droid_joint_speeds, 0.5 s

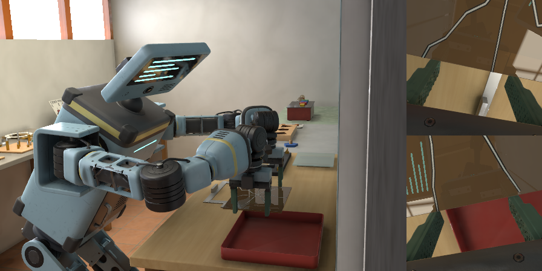R joints 117 26 -76 93 -92 100 -23, 534 -98 76, -1 4 -100, 100 -1 -1, 80. L joints 117 34 -76 97 -92 100 -27, 535 153 76, 0 -2 -100, -100 0 0, 80. Torso joints 331. Base. Camera 786 -1297 533, -30 93 -19, 95 30 -4

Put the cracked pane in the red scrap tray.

[-0.01, 0.27, 0.03, -0.35, -0.03, -0.01, -0.62, 0.27, 0.07, -0.69, -0.07, -0.87, -0.11, -0.06, -0.18, 0.27, 0.000, 0.000, 0.000, 0.000]
